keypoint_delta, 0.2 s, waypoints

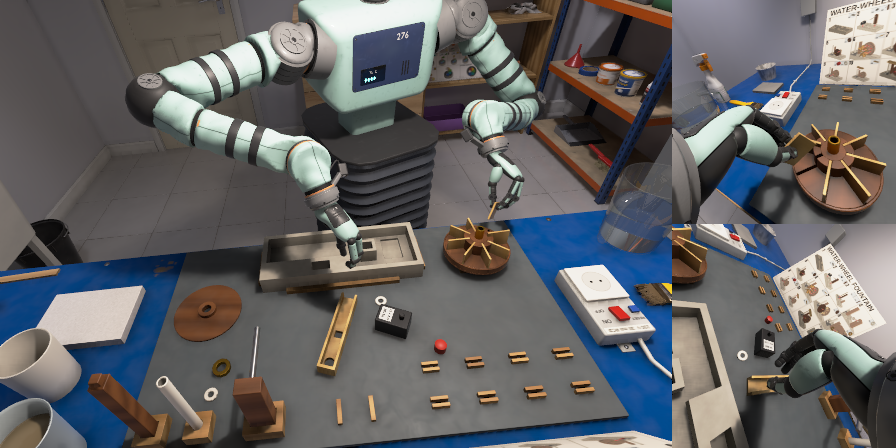R -14 516 496, 0 100 0, 57 0 -83, 16, tips 12 25 105, 17 54 106, 3 53 105. L 322 527 642, -33 84 -44, -78 2 62, 0, tips 13 -34 104, 18 -46 105, 3 -46 105. Base. Camera 650, -5 66 75, 100 7 0

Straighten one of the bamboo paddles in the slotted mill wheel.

R499500500498500504503500496t500500500i500499500m500500500 L477482474539528543539528543t501490496i500506498m500504498 B500500500
